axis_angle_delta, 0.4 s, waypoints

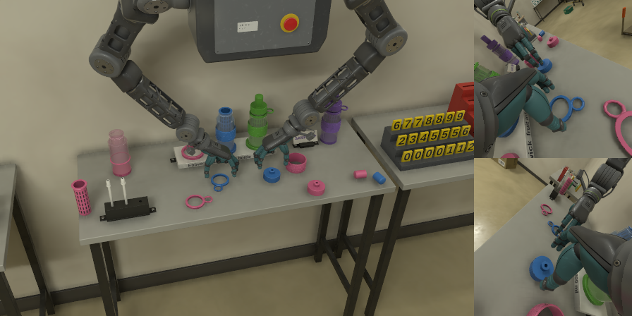R 147 -126 67, 1 1 -100, 8 100 1, 80, tips 14 -1 124, 24 94 126, 6 94 125, -10 40 66. L 168 59 36, 0 0 -100, 9 100 0, 80, tips 15 0 125, 24 -96 126, 6 -94 125, -10 -40 65. Base. Camera -1210 346 1213, 76 -19 -62, -23 -97 1

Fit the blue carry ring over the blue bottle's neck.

right position: 0.0 0.0 0.0; gripper: 8.0; thumb: 0.0 0.0 0.0; index: 0.0 0.0 0.0; middle: 0.0 0.1 0.0; ring: 0.0 0.0 -0.1
left position: 0.0 0.0 -2.3; rotation: -0.89 0.07 0.45 0.4; gripper: 7.1; thumb: 0.0 -0.5 0.0; index: 0.0 0.5 0.0; middle: 0.0 0.6 0.0; ring: 0.0 0.0 0.0
base: 0.0 0.0 0.0
